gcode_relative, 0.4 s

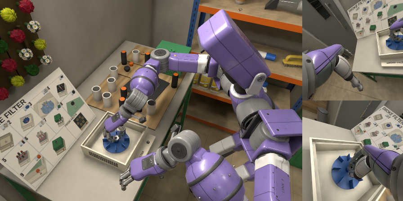R 598 -11 56, 0 0 -100, 97 24 0, 18, tips 14 29 124, 24 62 125, 6 61 125, -10 40 63. L 503 253 202, 0 0 -100, -100 0 0, 96, tips 15 12 123, 21 -106 124, 4 -106 125, -13 -107 122. Base. Camera 536 566 882, -11 -69 -72, -99 11 4

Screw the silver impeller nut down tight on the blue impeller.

T1 G91 G1 X0.3 Y0.7 Z-0.1 A0.0 B-0.5 C-50.7 S2.9
T1 M100 (ring) 0.0 0.0 -2.9
